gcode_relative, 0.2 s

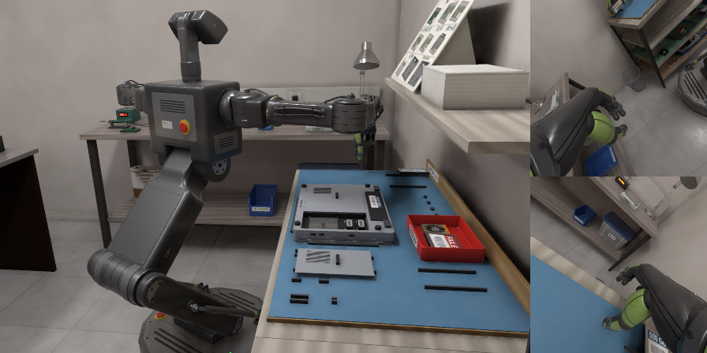R 441 -392 72, -1 0 -100, 86 51 0, 76, tips 15 1 124, 24 92 126, 6 92 125, -10 40 66, -21 39 60. L 441 349 82, 0 0 -100, -34 94 0, 14, tips 15 -32 124, 24 -62 125, 6 -61 125, -10 -40 66, -21 -39 60. Base. Camera -946 -1061 485, 74 59 -31, 62 -79 -3

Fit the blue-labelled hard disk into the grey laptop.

T1 G91 G1 X12.3 Y-35.2 Z-9.4 A0.0 B0.1 C-0.4 S76.4
T2 G91 G1 X0.0 Y0.0 Z0.0 A0.0 B0.0 C0.0 S14.5
